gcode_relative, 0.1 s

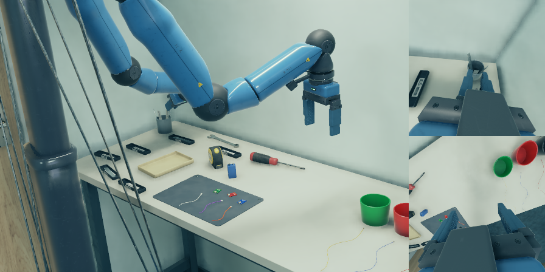R 541 -310 1061, 0 0 -100, 0 -100 0, 94. L 472 508 924, -13 82 -56, 99 15 0, 21. Base. Camera -414 -1485 1654, 42 83 -37, 87 -48 -9

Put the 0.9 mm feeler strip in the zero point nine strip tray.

T2 G91 G1 X-0.7 Y5.4 Z-7.4
